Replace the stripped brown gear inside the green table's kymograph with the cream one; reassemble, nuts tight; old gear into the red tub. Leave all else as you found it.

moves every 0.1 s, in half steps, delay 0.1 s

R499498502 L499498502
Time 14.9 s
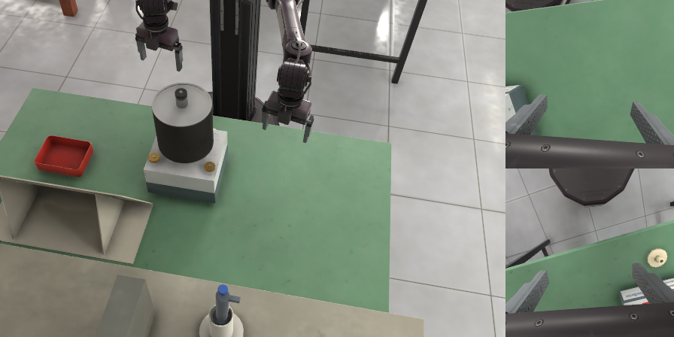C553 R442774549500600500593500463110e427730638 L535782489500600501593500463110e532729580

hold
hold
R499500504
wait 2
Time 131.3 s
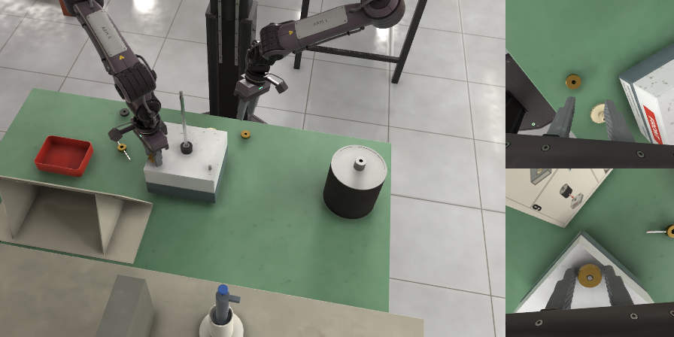C553 R444788469500600501449499586038e404697527 L507793515481596481436473428038e586690515

R500498503499606502500e505498497
R497500503500608500500e505496497
R499498502500608500500e507500498
R499498504500608500500e508504497
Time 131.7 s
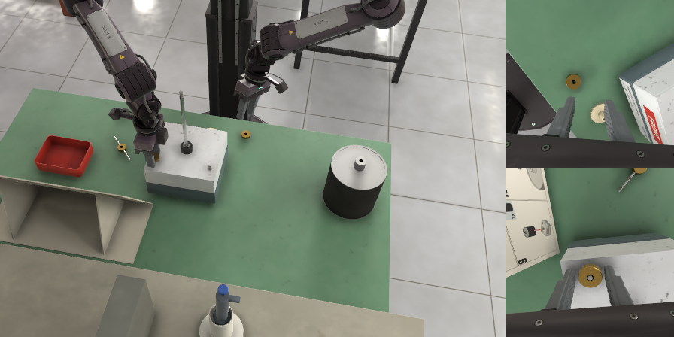C553 R444788469500600500529500596038e404697527 L507793515480596481436473428038e586690515

R499498504500606500500e505500497
R497498503500608500500e505498497
R499498502500608500500e507502498
R500498503500606500500e507502498
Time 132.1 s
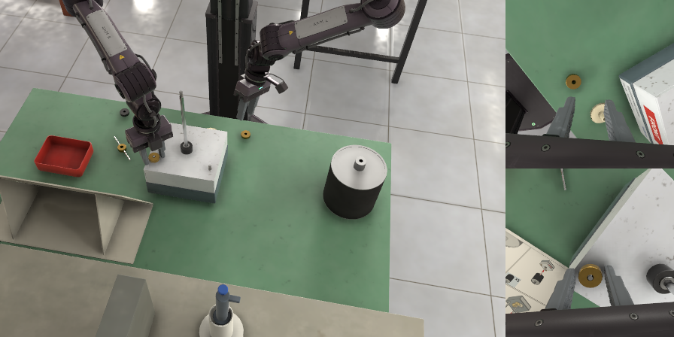C553 R444788469500600500594500533038e404697527 L507793515481596481436473428038e586690515

R499500504500606500500e505500497
R497498503500608500500
R499498502500600500500
R500500503500562500500
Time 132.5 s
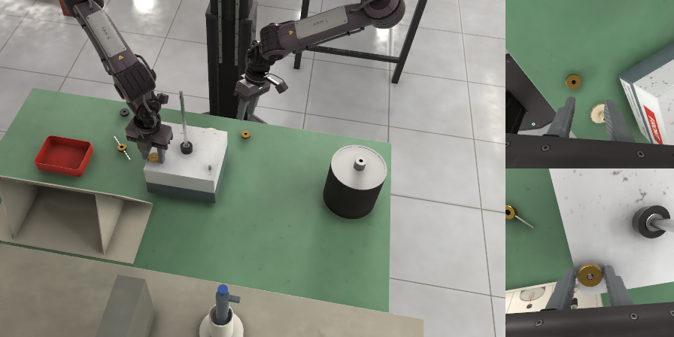C553 R444788469500600500593500463038e403698527 L507793515480596481436473428038e586690515

R499498504500520500500
hold
R499498502500500500478
hold
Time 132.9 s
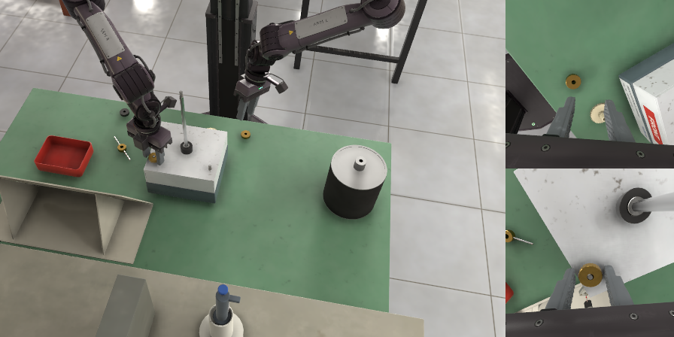C553 R444788469500600500585500447038e404700528 L507793515481596481436473428038e586690515

hold
hold
R499498504
hold
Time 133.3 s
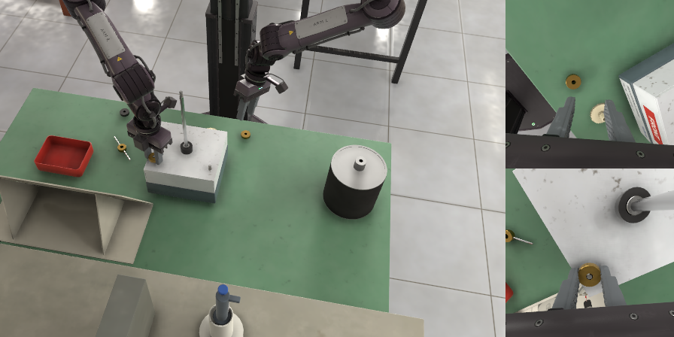C553 R444788469500600501585500447027e404700528 L507793515481596481436473428038e586690515

R499498504500492500500
R499498504498454499500
R499498504498412499500
R499498504500394500500
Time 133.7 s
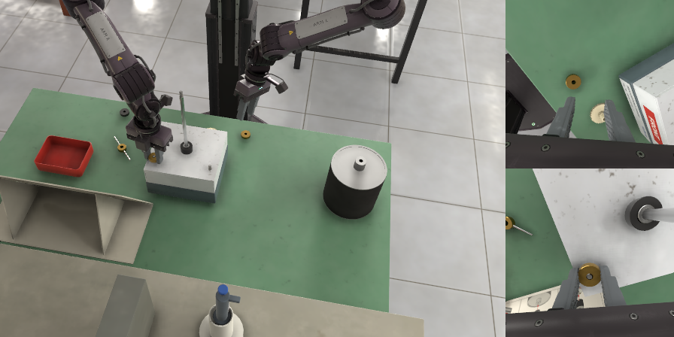C553 R444788469500600500595500469027e404699528 L507793515481596481436473428038e586690515

R499498504500392500500e507474492
R499498504500392500500
R496498505500392500500
R496498505500392500500
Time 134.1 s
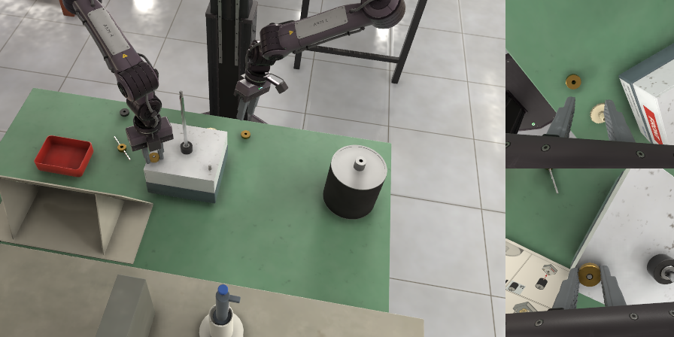C553 R444788469500600500587500550027e404694526 L507793515481596481436473428038e586690515

R496498505500394500500
R496498505500394500500e512472492
R496498505500392500500
R495498503500392500500
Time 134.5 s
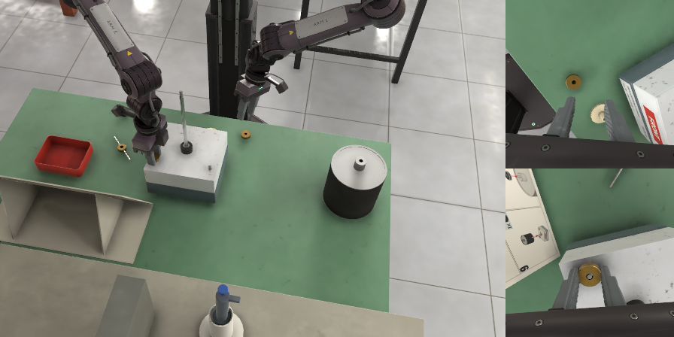C553 R444788469500600500522500598027e405689525 L507793515481596481436473428038e586690515

R496498502500394500500
R496498502500394500500
R496498502500392500500e519472490
R496498502500392500500
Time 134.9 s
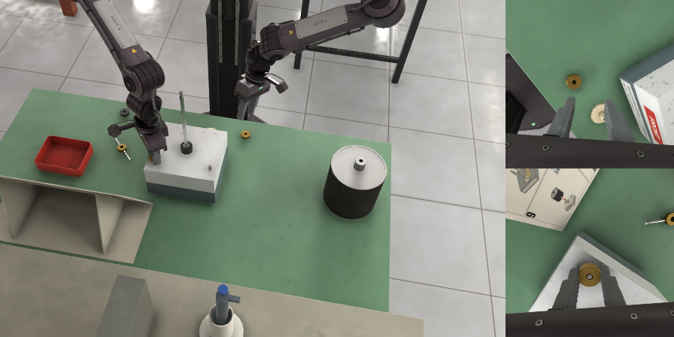C553 R444788469500600500443500582027e406684524 L507793515481596481436473428038e586690515

R496498502500392500500
R496498502500392500500e512488495
R496498502498392499500e506496500
R497498500498394499500e501504498
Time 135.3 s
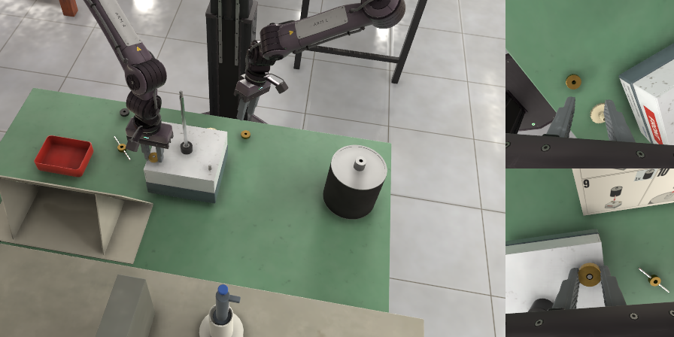C553 R444788470500600501401500512027e409678523 L507793515480596481436473428038e586690515

R497498500498394499500e503506500
R497498500498392499500e506502500
R497498500498392499500e506500500
R499498502498392499500e503502500 L499500502500502500500
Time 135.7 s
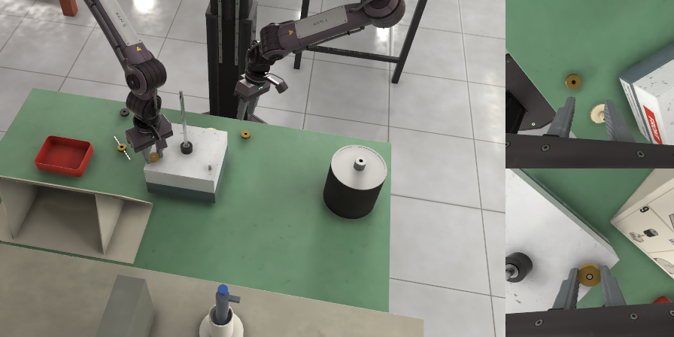C553 R444788469500600501424500435027e409678523 L507793515481596481436473428038e586690515

R499498502500394497500e498508499
R499498502500392497500e500506500 L499498502
R499498502501400498511
R499498502500440500500e508500497
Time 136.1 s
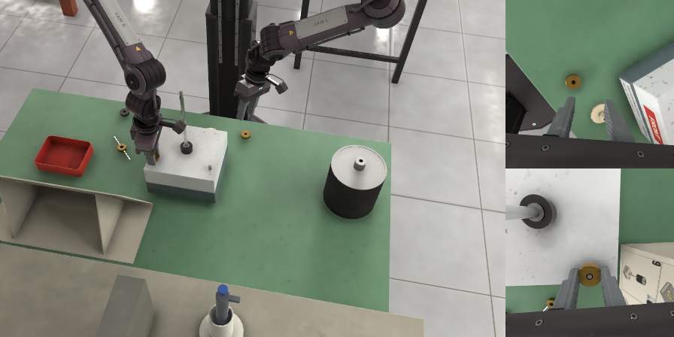C553 R444788469500600500496500400027e409678523 L507794515480596481436473428038e586690515

R500498503500480500500
hold
hold
hold
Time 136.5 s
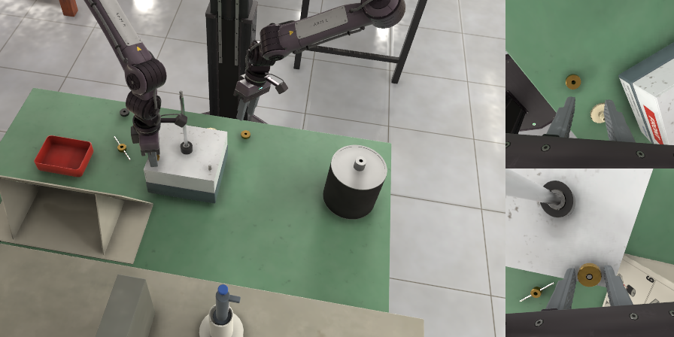C553 R444788469500600501514501401038e409677523 L507793515480596481436473428038e586690515

hold
hold
R497500503500546500500
R497500503500592500500
R497498503498606499500
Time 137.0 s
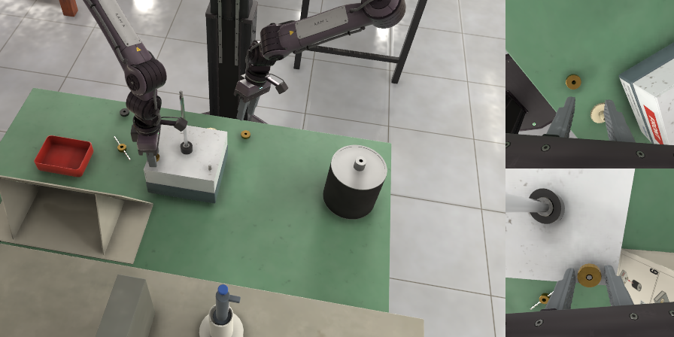C553 R444788469500600501489501401038e409679523 L507793515480596481436473428038e586690515

R500498503498606499500
R499500504500608500500
R499500502500608500500
R499498502500606500500
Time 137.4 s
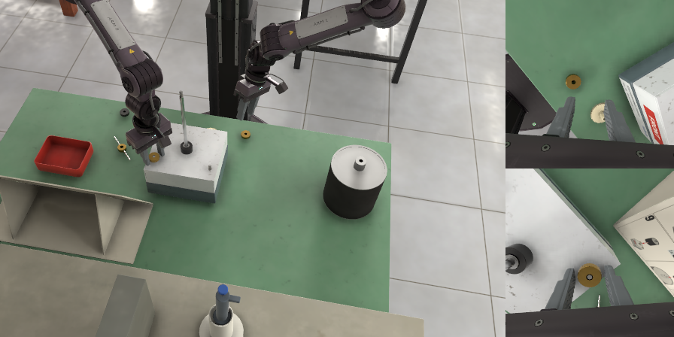C553 R444788469501600500414500450038e405687525 L507793515480596481436473428038e586690515

R500498503500606500500
R499498504500608500500
R497498503500608500500
R499500502500606500500
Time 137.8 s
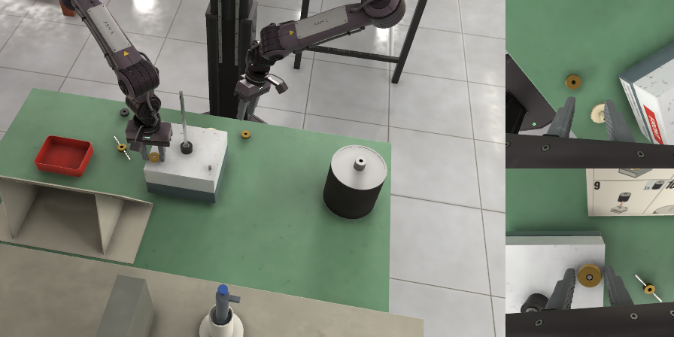C553 R444788469501600500402501520038e403691526 L507793515480596481436473428038e586690515

R500500503500606500500
R500498503500608500500e507518501
R497498503500608500500
R499498504500606500500e507506498
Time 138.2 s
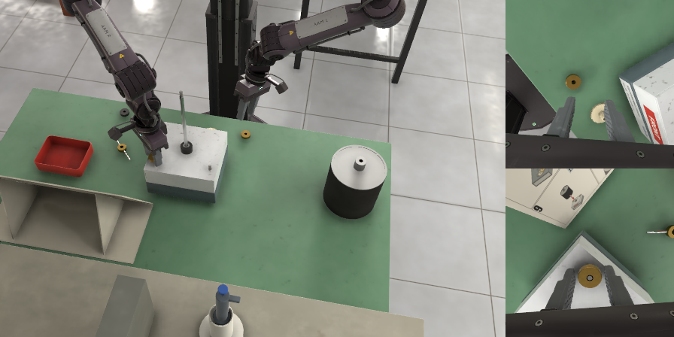C553 R444788469500600499449501586038e403696527 L507793515480596481436473428038e586690515

R499498504500606500500e507498495
R500498503500608500500e510500495
R499498502501608498500e506502500
R499498502501606498500e506500500
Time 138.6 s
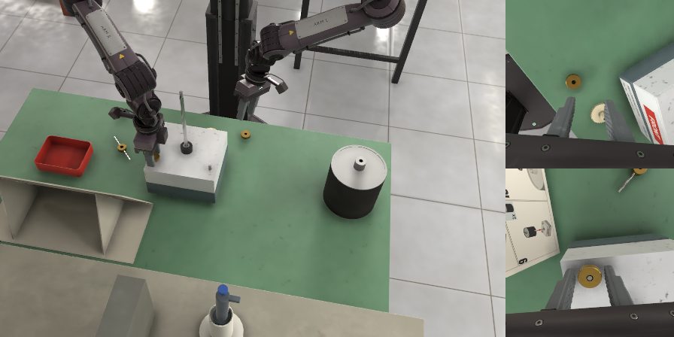C553 R444788469500600500529500596038e403697527 L507793515480596481436473428038e586690515

R499500504500606500500e508500497
R500498503500608500500e507502498
R500498503500608500500e508500497
R499500504500606500500
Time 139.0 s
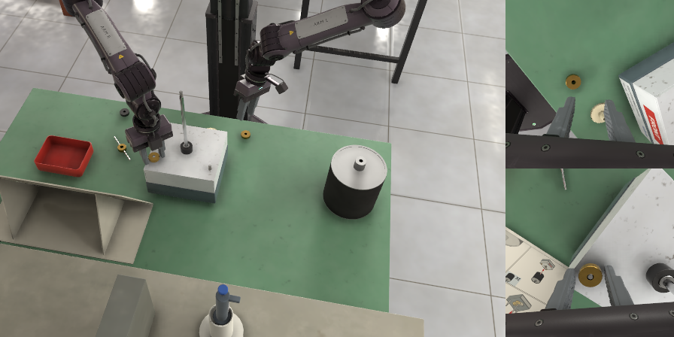C553 R444788469500600500594500534038e403697527 L507793515480596482436473428038e586690515

R500498503500606500500e507502498
R497498503501608498500e505498497
R499498502498600499500
R497500503500562500500
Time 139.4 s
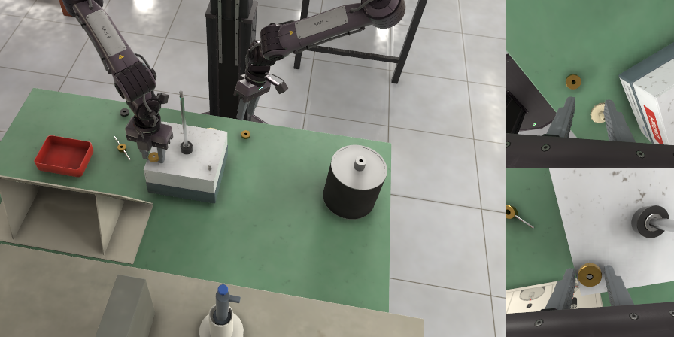C553 R444788469500600500589500455038e403699528 L507793515480596482436473428038e586690515

hold
hold
R500498503500500500478
hold
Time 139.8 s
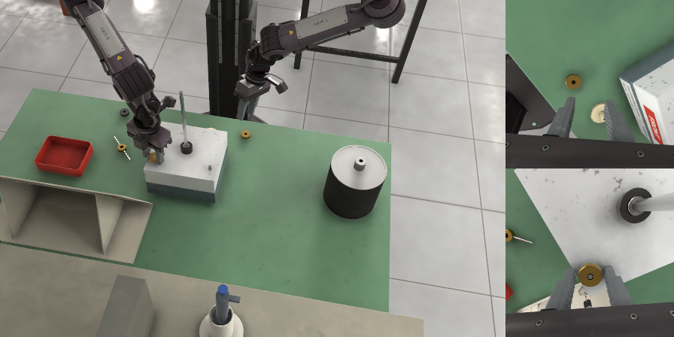C553 R444788469500600500585500447038e403699528 L507793515480596481436473428038e586690515

hold
hold
hold
hold
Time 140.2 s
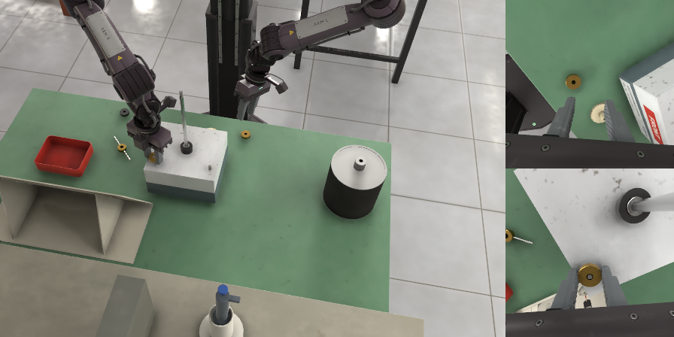C553 R444788469500600500585500447028e404699527 L507793515480596481436473428038e586690515

R497498503498492499500
R497498503498454499500
R497498503500412500500
R497498503500396500500
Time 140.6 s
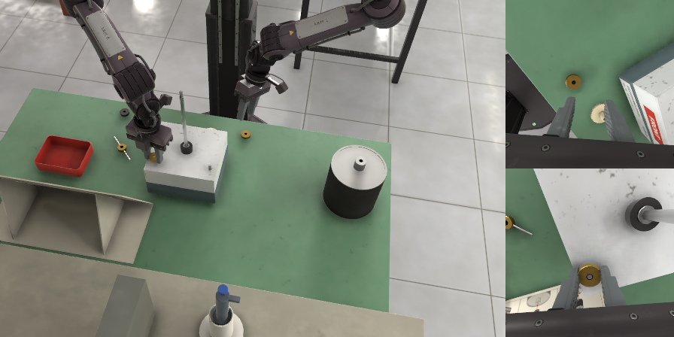C553 R444788469500600500595500470027e403699527 L507793515480596481436473428038e586690515

R497498503499394502500e507474492
R497498503499392502500
R497498503500392500500
R497498503500392500500
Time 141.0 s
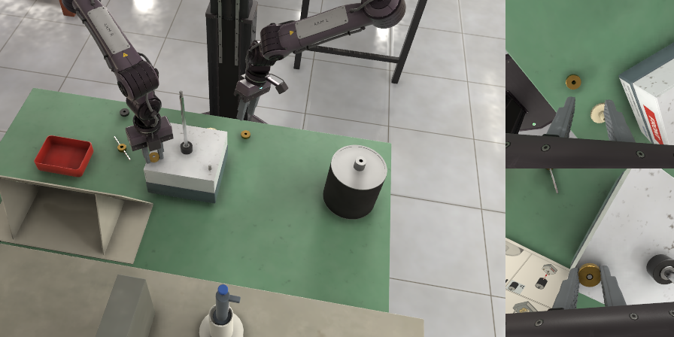C553 R444788469500600500586500550027e404693526 L507793515480596481436473428038e586690515

R497498503500392500500e511472494
R497498503498394499500
R497498503498394499500
R496498502499392502500
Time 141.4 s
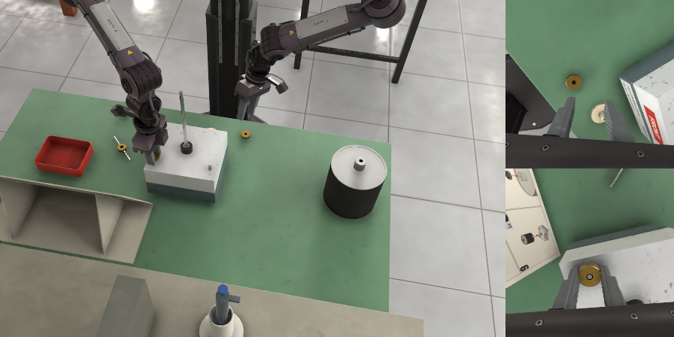C553 R444788469501600500521500598027e405688525 L507793515480596481436473428038e586690515

R496498502499392502500
R496498502499394502500e518472492
R496498502497394500500
R496498502498392499500
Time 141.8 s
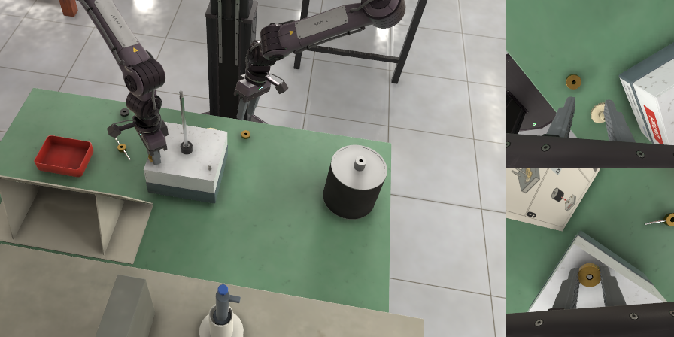C553 R444788469500600500442500582027e407682524 L507793515480596481436473428038e586690515

R496498502499392502500
R496498502497394500500e507492498
R497498500498392499500e501504498
R497498500498392499500e501506498
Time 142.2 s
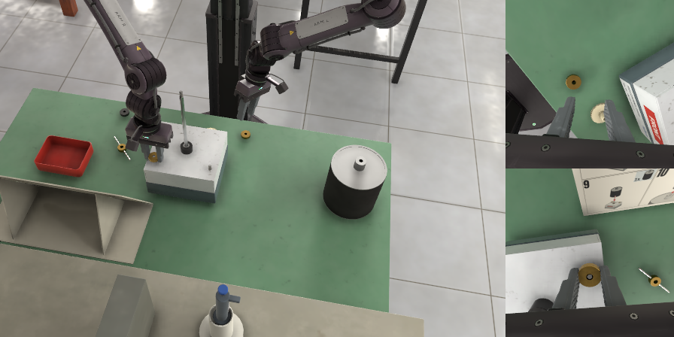C553 R444787469500600500401500512027e409677523 L507793515480596481436473428038e586690515

R497498500498392499500e504502498
R497498500498394499500e501504498
R499498502498394499500e501502498
R499498502498392499500e503504500
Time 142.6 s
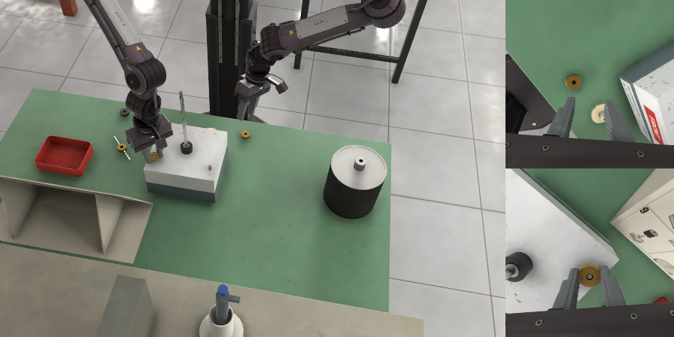C553 R444787469500600500431500427027e409677523 L507793515480596482436473428038e586690515

R499498502498392499500e503504500
R499498502498392499500e501502498
R499498502498400499511e503504500
R499498502500440500500
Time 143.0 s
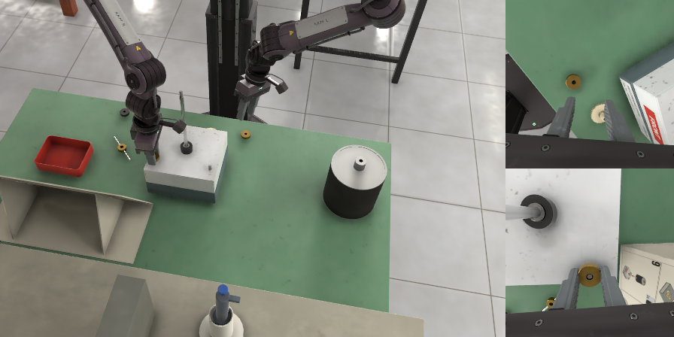C553 R444787469500600500497500400027e409677523 L507793515480596482436473428038e586690515

R499498502500480500500
hold
hold
hold
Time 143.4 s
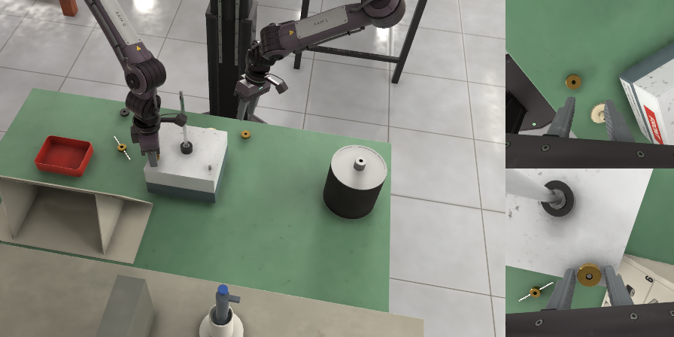C553 R444787469500600500515500401038e409677523 L507793515480596481436473428038e586690515

R499498504
hold
hold
hold
R500500503500546500500
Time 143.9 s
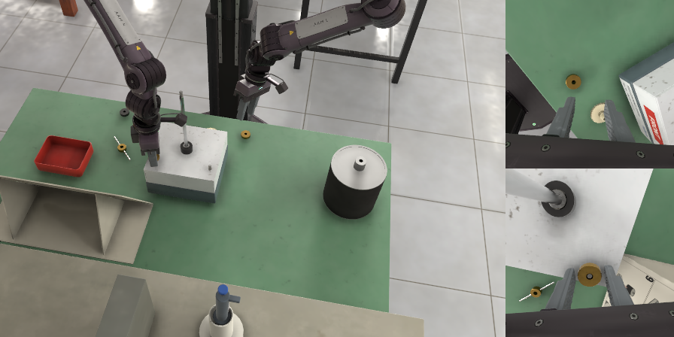C553 R444787469500600500515500401038e409677523 L507793515480596481436473428038e586690515

R500500503500592500500
R497500503500606500500
R497498503498608499500
R499498504498608499500
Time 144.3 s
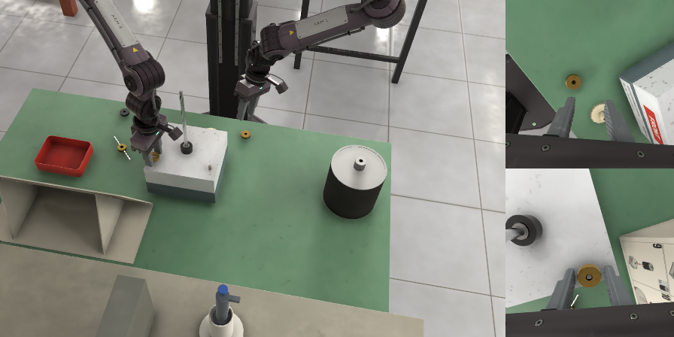C553 R444787469500600500451500413038e407682524 L507793515480596482436473428038e586690515

R500498503500608500500
R499500502500608500500
R499500502500606500500
R500500503500606500500
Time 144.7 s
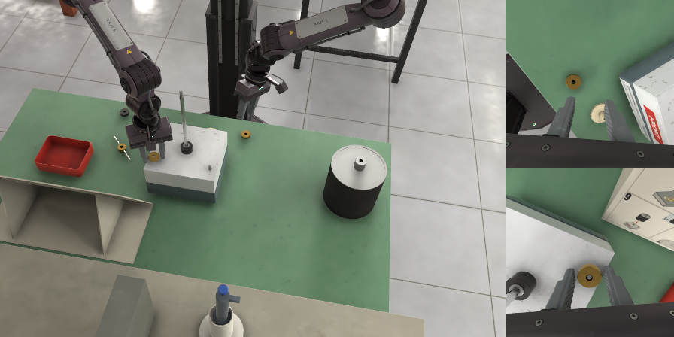C553 R444787469500600499402500479038e404688525 L507793515480596481436473428038e586690515

R499498504500608500500
R497498503500608500500
R500498503500606500500
R500500503501608498500
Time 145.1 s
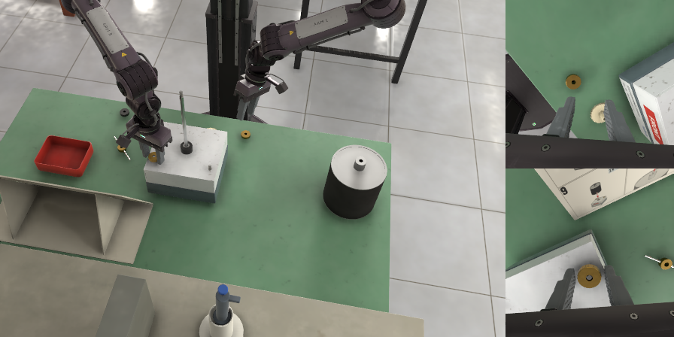C553 R444787469500600499418500558038e403694526 L507793515480596481436473428038e586690515

R500500503501608498500e506514502
R499500504500606500500e507506498
R500498503500606500500e505496497
R499498504500608500500
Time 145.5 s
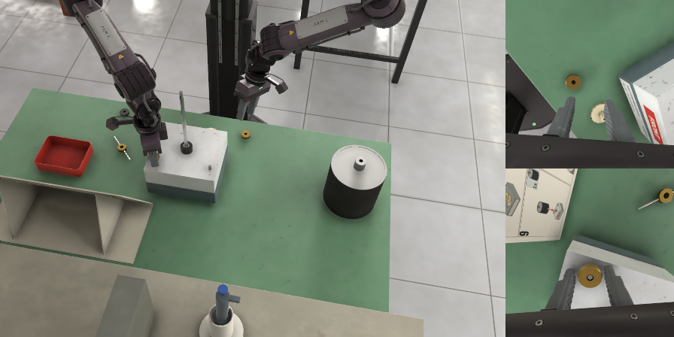C553 R444788469500600500488500599038e403697527 L507793515480596481436473428038e586690515

R499496502500608500500e508502497
R497500503500606500500e510500495
R500498503500606500500e507498498
R500500503500608500500e507502498
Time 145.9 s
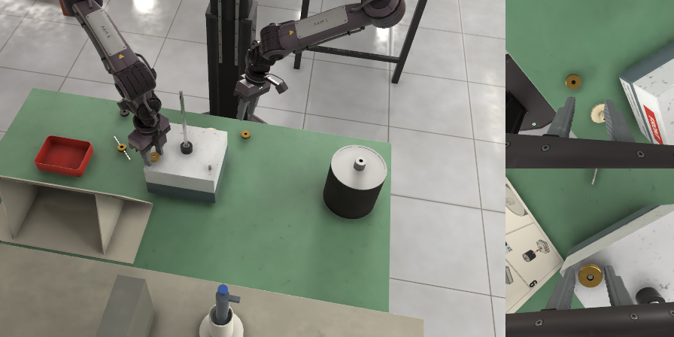C553 R444788469500600500565500576038e403697527 L507793515480596481436473428038e586690515

R500498503500608500500e507502498
R499498504501606498500e504498498
R497498503500606497500e503498497
R499498502500608500500
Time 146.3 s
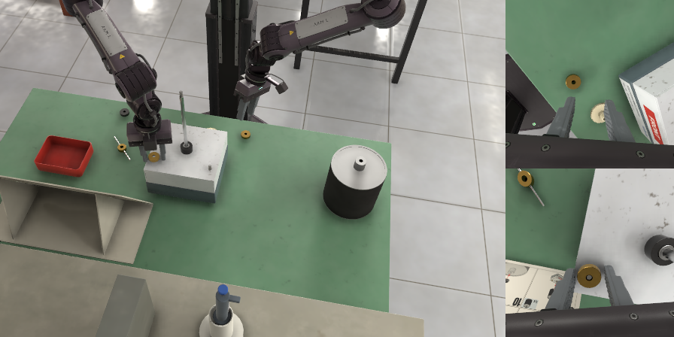C553 R444788469500600500600500503038e403697527 L507793515480596481436473428038e586690515

R500498503500600500500
R499500504500562500500
R497500503
hold
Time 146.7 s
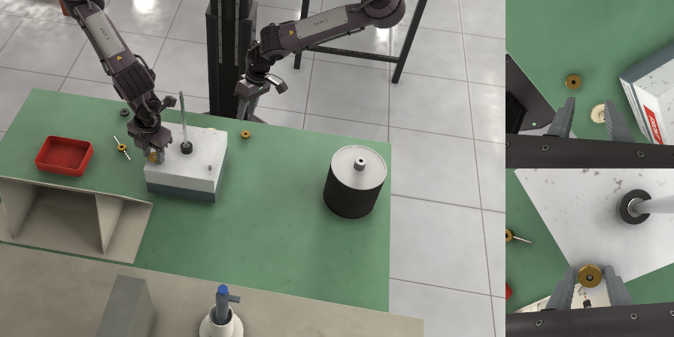C553 R444788469500600500585500447038e403700528 L507793515480596481436473428038e586690515

R500498503498500499478
hold
hold
hold
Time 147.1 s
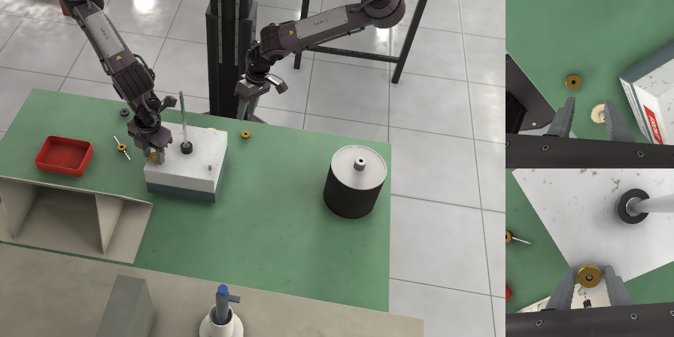C553 R444788469500600499585499447038e403700528 L507793515480596481436473428038e586690515

hold
hold
R500498503500492500500
R500498503500454500500
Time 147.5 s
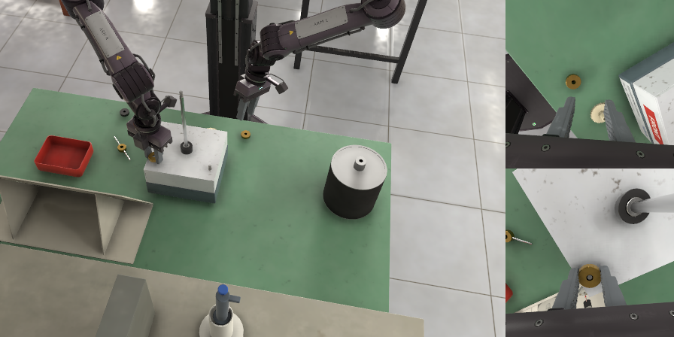C553 R444788469500600499585499447027e403700528 L507793515480596481436473428038e586690515

R500498503500412500500
R500498503500396500500e508476491
R500498503499392502500
R500498503499392502500
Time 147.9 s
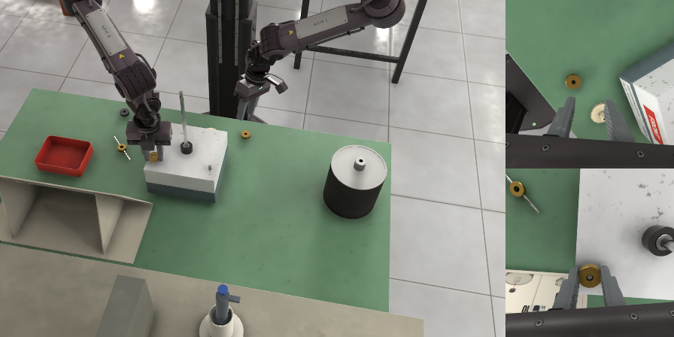C553 R444788469500600500599500510027e403697527 L507793515480596481436473428038e586690515

R500498503500394500500
R500498503500392500500e511474491
R500498503499392502500
R500498503499392502500
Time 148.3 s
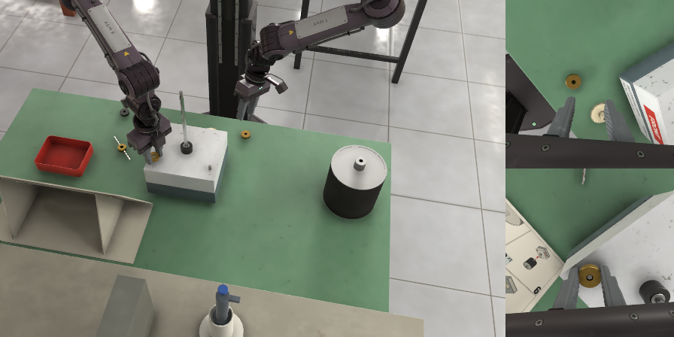C553 R444788469500600500559500581027e404691526 L507793515480596481436473428038e586690515

R500498503500394500500
R500498503499394502500
R500498503497392500500e512468495
R500498503498392499500
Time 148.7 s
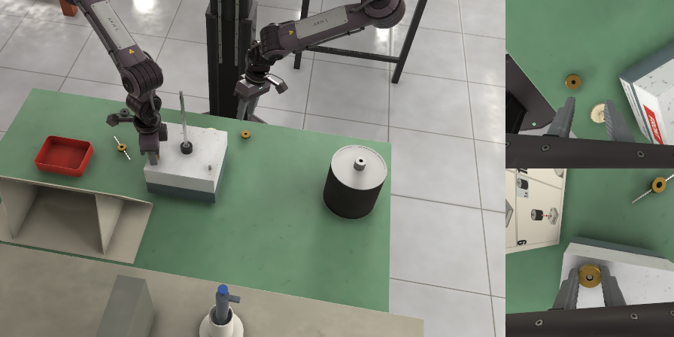C553 R444787469500600500470500595027e406684524 L507793515480596481436473428038e586690515

R500498503500392500500
R500498503499394502500
R500498503498394499500
R500498503498392499500e510488498
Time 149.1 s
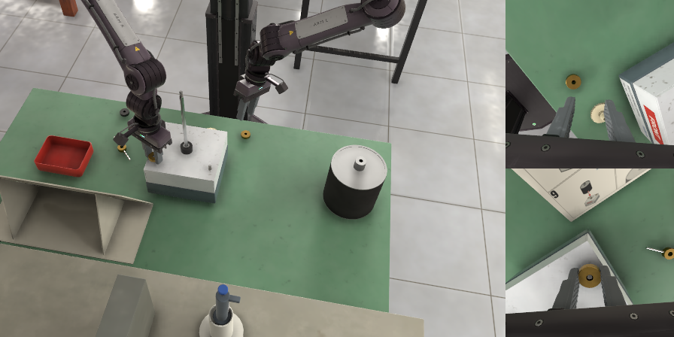C553 R444787469500600500414500552027e408680523 L507793515480596482436473428038e586690515

R500498503500392500500e505502497
R500498503500394500500e504508498
R500498503498394499500e500506500
R500498503498392499500e504496498
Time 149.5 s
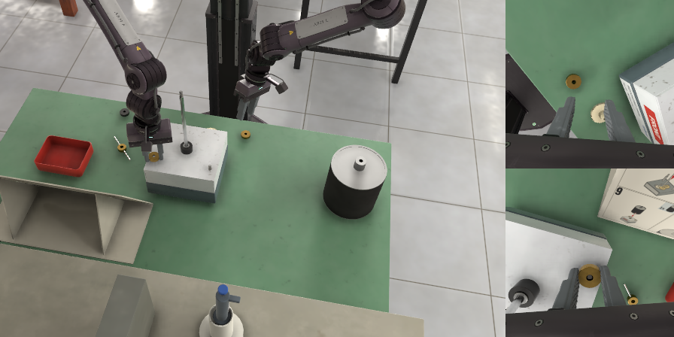C553 R444787469500600500404500471027e409678523 L507793515480596481436473428038e586690515

R500498503498392499500e501502498
R500498503500392500500e503506497
R500498503500394500500e505504497
R500498503498394499500e503502500
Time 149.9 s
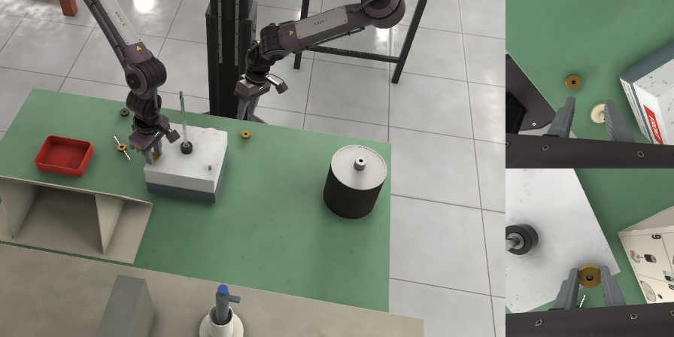C553 R444787469500600500457500410027e409678523 L507793515480596482436473428038e586690515

R500498503498400499511e506498500
R500498503500438500500
R500498503500480500500
hold
